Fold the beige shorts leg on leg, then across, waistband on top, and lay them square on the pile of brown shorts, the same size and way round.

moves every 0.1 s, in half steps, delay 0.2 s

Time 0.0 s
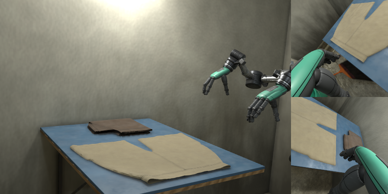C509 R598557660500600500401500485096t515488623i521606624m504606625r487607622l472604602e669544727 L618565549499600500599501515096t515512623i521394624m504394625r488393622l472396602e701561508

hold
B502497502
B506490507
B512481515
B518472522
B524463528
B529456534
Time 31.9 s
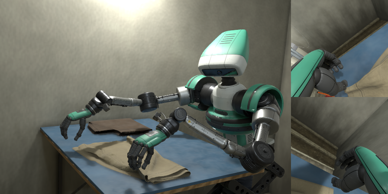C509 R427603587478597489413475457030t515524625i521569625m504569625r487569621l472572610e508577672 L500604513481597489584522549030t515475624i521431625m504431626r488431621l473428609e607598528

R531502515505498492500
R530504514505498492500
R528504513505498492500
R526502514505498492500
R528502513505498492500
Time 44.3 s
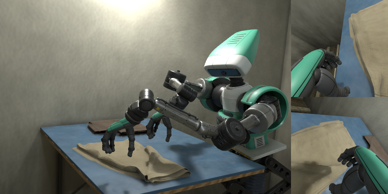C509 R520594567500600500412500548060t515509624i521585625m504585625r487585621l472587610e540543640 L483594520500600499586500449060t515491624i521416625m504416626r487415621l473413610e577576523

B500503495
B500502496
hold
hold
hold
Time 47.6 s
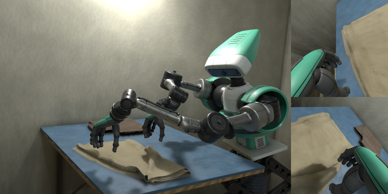C509 R515598581500600500424500565060t515509624i521585625m504585625r487585621l472587610e536544649 L468598543497600496577500436060t515491624i521416625m504416626r487415621l473413610e565573536

R495508515500508500500e499494506 L485510524498504501500
R496510512502506499500e502488506 L488510522498504501500
R496508512501506502500e502486503 L488508522499504503500
R498510511500506500500e500492504 L490512521499504503500
R498510511500506500500e499496503 L490512521498504501500
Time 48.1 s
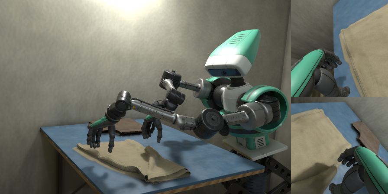C509 R513600585500600500429500570060t515509624i521585625m504585625r487585621l472587610e536543651 L464601550496600495574500433060t515491624i521416625m504416626r487415621l473413610e562572541

R496512512500506500500e500492504 L490512518498504501500
R498512511500504500500e502488503 L489512516
R498512511500504500500e501492502 L491512515500504500500
R498512508500504500500e502494499 L491514515
R498516508500504500500e501498497 L493516514498502501500
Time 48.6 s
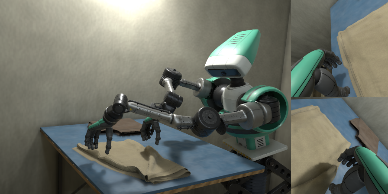C509 R512604588500600500433500574060t515509624i521585625m504585625r487585621l472587610e536541652 L461604555495600494572500430060t515491624i521416625m504416626r487415621l473413610e560570546

R497514507500504500500e503492501 L491514513499502503500
R499516506500504500500 L494516509
R500512504 L495514508500502500500
R500508504500502500500 L499508506
R499502503 L499502503
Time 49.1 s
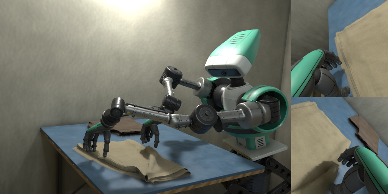C509 R512608590500600500435500576060t515509624i521585625m504585625r487585621l472587610e536540652 L459609558494600494570500429060t515491624i521416625m504416626r487415621l473413610e559569550

hold
hold
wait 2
L500498500
L498498501
hold
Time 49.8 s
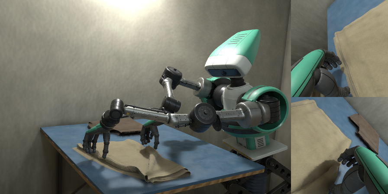C509 R511609590500600500436500577060t515509624i521585625m504585625r487585621l472587610e536541652 L459610558494600494570500428060t515491624i521416625m504416626r487415621l473413610e559568551

hold
hold
R500502500 L500502500
R500508500 L500508500
R500514500 L499512498
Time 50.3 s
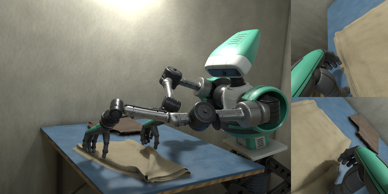C509 R511609590500600500436500577060t515509624i521585625m504585625r487585621l472587610e536541652 L459610559494600494570500428060t515491624i521416625m504416626r487415621l473413610e558567552

R502514499 L499514498
R502512499 L499512498
R501512502 L499512498
R501510502 L500510500
R501508502 L501508502
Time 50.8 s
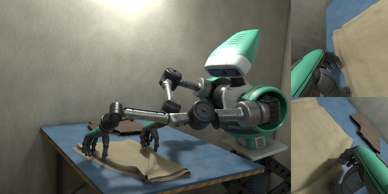C509 R512612590500600500436500577060t515509624i521585625m504585625r487585621l472587610e536542652 L458613558494600494570500428060t515491624i521416625m504416626r487415621l473413610e558566554

R500508500 L500508500
R500506500 L499506498
R500506500 L500504500
R500506500 L500506500
R500506500 L502508499
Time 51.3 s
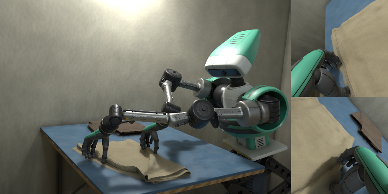C509 R511615590500600500436500577060t515509624i521585625m504585625r487585621l472587610e535544651 L458616558494600494570500428060t515491624i521416625m504416626r487415621l473413610e557565555

R500506500 L502508499
R500508500 L502510499
R500508500
Rt500500501
hold
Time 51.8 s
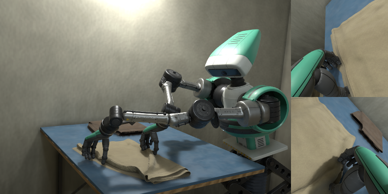C509 R511616590500600500436500577060t515510624i521585625m504584625r487585621l472587610e535544651 L458616558493600494570501428060t515491624i521416625m504416626r487415621l473413610e558566555

R502508499t499499501
L502510499i500499501
R502506499t499497500i501500500
Lt500499500
Rt499496499
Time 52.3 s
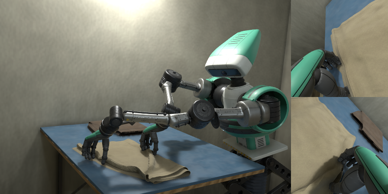C509 R511616590500600499436500577058t516511625i521585625m504584625r487585621l472587610e535544651 L458616558493600495569501428060t515491624i521416626m504416626r487415621l473413610e558566554

R500506500i500499500
Rt498495499
Rt498496500
Rt498496500 Li500498500e495478518
hold
Rt499505500i500495500m500495500r500495500l500496500 Lt500495500i500504500m500505500r500505500l500504500
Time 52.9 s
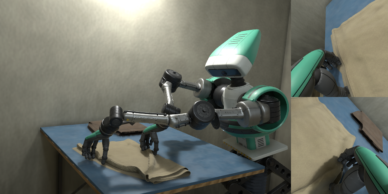C509 R511616590500600500436500577059t515510624i521584625m504584625r487585621l472587610e535544651 L458616558493600495569501428060t515491624i521416626m504416626r487415621l473413610e557565555

hold
R501508497t500505500i500495500m500495500r500495500 Lt500495500i500505500m500505500r500505500
Rt500505500i500495500m500495500r500495500l500497499 Lt500495500m500506500r500505500l500503500
Ri500495500m500495500r500495500 Lm500506500r500505500l500503500
Rt500505500i500495500m500495500r500495500l500496500 L501510497t500496500m500506500r500505500l500503500
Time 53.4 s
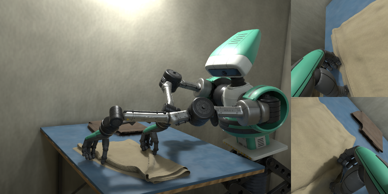C509 R511616590500600500436500577053t515513624i521581625m504580625r487580621l472583610e535544651 L458616559493600495569501428053t515487624i521417626m504421626r488420621l473417610e557564556

Ri500495500m500495500r500495500l500494500 Lt500496500i501505500m500506500r500505500l500503500
R502508499t500504500i500495500m500495500r500495500 Lt500496500m500506500r500505500l500503500
Rt500505500i500495500m500495500r500495500l500495500 Lt500496500m500506500r500505500l500503500
Ri500495500m500495500r500495500l500495500 Lt500495500i500499500m500506500r500505500l500503500
Ri500495500m500495500r500495500l500495500 Li500499500m500506500r500504500l500503500
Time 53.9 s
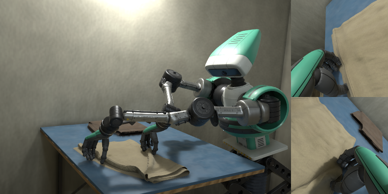C509 R511616590499600500436500577044t515516624i521576625m504573625r487572621l472576609e535544651 L458616559493600495570501428044t515483624i521418625m504431626r488428621l473422610e557564556

Rt500505500i500495500m500495500r500495500l500495500 Lt499495500m500506500r500504500l500503500
Ri500495500m500495500r500495500l500495500 Lt499495500m500506500r500504500l500503500
R500508500t499506500i500495500m500494500r500495500l501495500 Lt500494500m500506500r500504500l500504500
Rt499506500i500494500m500494500r500495500l501495500 Lt500494499m500506499r500504500
Rt499506500i500494500m500494500r500495500l500495500 Lt500493499m500506499r500504500l500504500
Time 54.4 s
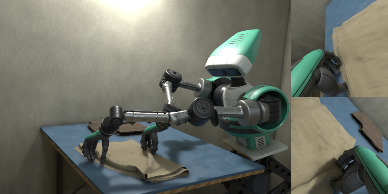C509 R512616590499600500436500577036t516518625i521572626m504568626r487564622l472568609e535544651 L458616558493600494570501428036t515480625i521417625m504440626r488435621l473427610e557564556

Rt500507500i500494500m500494500r500495500l500495500 Lm500506500r500504500l500505500
Rt500507499i500493499m500493499r500495500l500495500 Lt499495500r500505500l500505500
Rt500508499i499493499m500493499r500495500l500495500 Lt499496500m500505500r500505500l500505500
Rt499508499i499493499m500493499r500495500l500495500 Lt499495500m500506500r500505500l500506500
Rm500494500r500495500l500495500 Lt499494500r500505500l500506500
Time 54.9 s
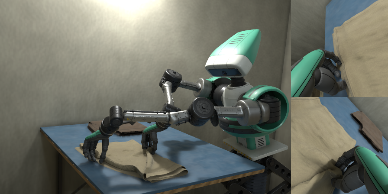C509 R511616590499600500436500577024t516524625i522565626m504560626r487557622l472561609e535544651 L458616558493600494570501428027t516474624i521417625m504448626r488441621l473434610e557564556

R500508500t499501500i500495500m500494500r500495500l500495500 Lr500505500l500506500
Ri500496500m500494499r500495500l500495500 Lt500493499r500505500l500506500
Ri500495500m500493499r500495500l500495500 L500512500t500492499r500505500l500506500
Ri500495500m500493499l501495500 Lr500505500l500506500
Ri500495500m500494499 Lt499494500l500506499
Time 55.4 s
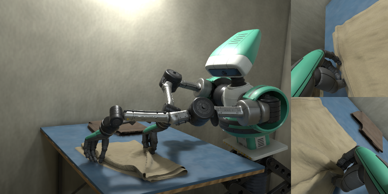C509 R511616590499600500436500577016t515525625i521558625m504553626r487549622l472553609e535544651 L458616558493600494570500428020t516470625i521417625m504453626r487448622l472443610e557564556

Ri500494500 L499510498t499494500l500506499
Ri500494500m500499499 Lt499493499
Ri500493499 Lt499490497i500505500m500502499r500489500l500492500
Rt500513498i500494498m501495498 Lt501477491i500513499m501506497r500490500l500490500
Rt502527492i499488495m501491496 Lt503467483i499520497m501509494
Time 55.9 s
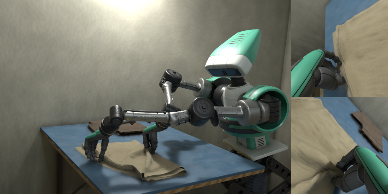C509 R511616590499600500436500577011t516525625i521552626m504550626r487547622l473549609e535544651 L458616558493600494570500428015t516465625i521417625m504453626r487453622l472451609e557564556

Rt504538485i498482491m501488494 Lt503470484i499520497
Rt504537483i498480490m501488493 Lt502482489i500515497m500506496l501500500
Lt500493497r500501500
L501510497t500494497l500502500
Rt504536484i498479490 Lr500502500
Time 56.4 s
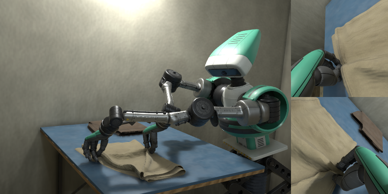C509 R511616590500600500436500577003t515532624i521550625m505549626r487547622l473549609e535544651 L458616559493600494570501428000t519437613i521431624m505461621r487443622l472441609e557564556

Lt500493495
hold
Rt504536483i497478489 L502512496
Rt504537483
Lt500493496
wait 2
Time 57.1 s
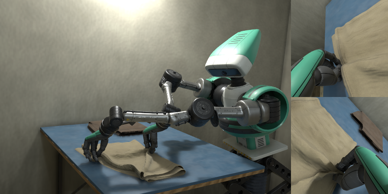C509 R512616590500600500436500577002t515533624i522550625m504550626r487547622l473549609e535544651 L458616558493600494570501428000t519437614i521431624m505461621r487445622l472443609e557564556

hold
hold
hold
R500506500
R500508500
hold
hold
Li499510498
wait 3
R500504500 L501506497e501508497
R500498500 L503502498e499512491
R501494502502500499500 L503498498498500497500e502510492
R503490501 L505492497e499504491
R503488501 L503488498e502508492
R501484502 L503484501e504508488
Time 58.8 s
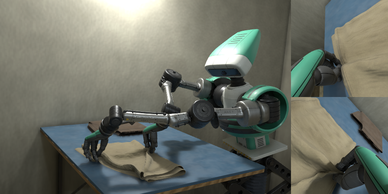C509 R512615590500600500436500577002t515533624i522550625m504550626r487547622l473549609e535544651 L458616558494600494569499428000t519437614i520431624m505461621r487445622l472443609e558566554

R502486503 L506486501t500492495i500510497m500502499l500501500e503512486
R502484503 L506484498e505512485
R504488502 L504488500t496519510i500501501m499493504r500505500l500504500e502510489
R503494501 L503494501t496518510l500504500
Li500502501r500505500l501505500
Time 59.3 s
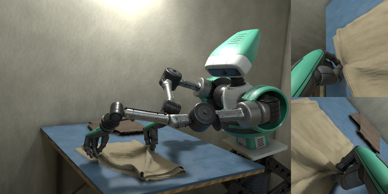C509 R512611590500600500436500577002t516533624i522550625m504550626r487547622l473549609e536542652 L459612558494600493570499428000t519437614i521431624m505462620r487445622l472444609e559569551

Lt498506504i500503501r500505500l501505500
Li500504500
L501498502t498510501i500509500m499486501r500492500l500494500
L501494502t498518501i500502500m499482502r500486500l499484501
L500490500t499523501i500495500m499481501r500484500l500479500
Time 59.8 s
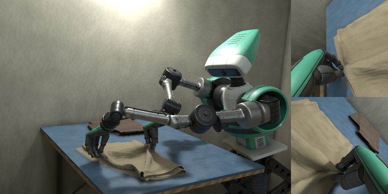C509 R512611590500600500436500577002t516533624i522550625m504550626r487547622l473549609e536542652 L459612558494600493569499428000t517451624i521435625m504455624r487452622l473450609e559569550

L500488500t499524500i500486500m501484500r501484500l500480500
L499490503t500522500i500483500m501484500r500484500l500486500
L499490503t500520499i500483500m501482500r500482500l500482500
L501492502503502501500m500484500
L501492502r500489500
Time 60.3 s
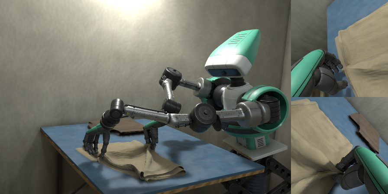C509 R512611590500600500436500577002t516533624i522550625m504550626r487547622l473549609e536542652 L459609558494600493570499428041t515482625i521424626m504428625r488428622l472424610e559568551

L500494500
L499494503
L499494503
L501494502502502499500
L501494502
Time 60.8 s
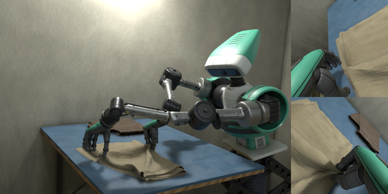C509 R512611590500600500436500577002t516533624i522550625m504550626r487547622l473549609e536542652 L459608558494600495569500428062t515492624i521415626m504415625r487414622l472412609e558566552

Le494472520
L502498503499502498500
L505498508501504497500e501498502
L506498506501504497500
L508500505502504499500
